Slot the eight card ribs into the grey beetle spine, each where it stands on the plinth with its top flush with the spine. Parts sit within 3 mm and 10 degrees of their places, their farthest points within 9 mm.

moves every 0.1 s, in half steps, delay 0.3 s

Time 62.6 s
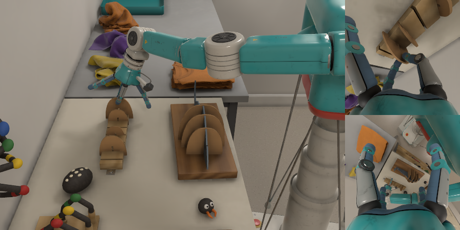C533 R570566537500600500482500402126t500427623i572500623m500572623r428500623e574536605 L457658509463593499502500400003t500507624i596500608m500491624r407500611e530599460

L508458497t500483487i497500503m500525480r501500500
L518448496t500478483i495500504m500531474r503500502e489468465
L541444490i495500504m500529475r504500503
L568446481i495500504r503500502
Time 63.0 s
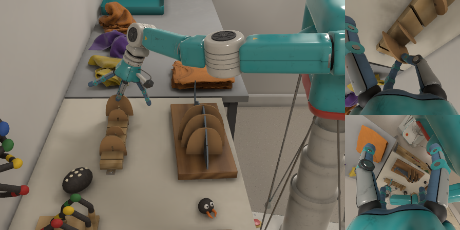C533 R570566537500600500482500402126t500427623i572500623m500572623r428500623e574536605 L458653509463593499502500400000t500505623i595500609m500493623r408500612e529596458

L587452476t500480485i495500504r502500501
L595456473500498500500i494500504
L602460474
L604464473501498498500i494500504m500529476r498500499
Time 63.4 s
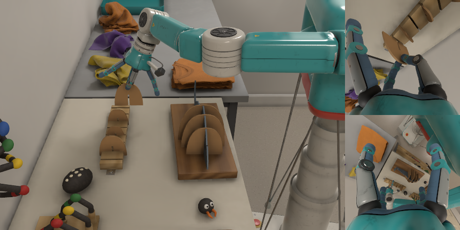C533 R570566537500600500482500402126t500427623i572500623m500572623r428500623e574536605 L470642505462593499502500400000t500504622i590500614m500493623r416500618e526590442

L605468471501496498500i494500503e506480445
L605470471e507476456
L606474474500498500500i494500503
L603480475
